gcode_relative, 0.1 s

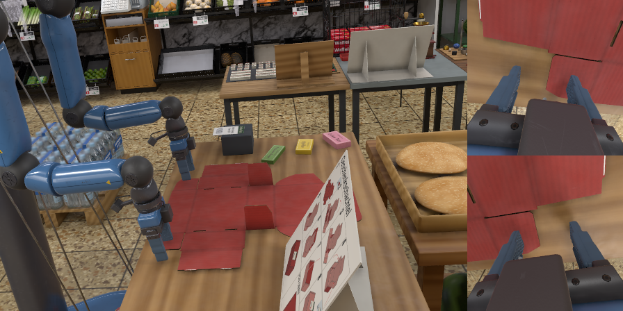R 412 -254 824, 12 7 -99, 0 -100 -7, 70. L 413 173 825, 12 -6 -99, -1 -100 6, 70. Base. Camera 722 -1316 1538, -9 91 -41, 99 6 -10

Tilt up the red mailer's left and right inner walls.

T1 G91 G1 X2.7 Y-19.2 Z1.6
T2 G91 G1 X2.4 Y19.6 Z1.9
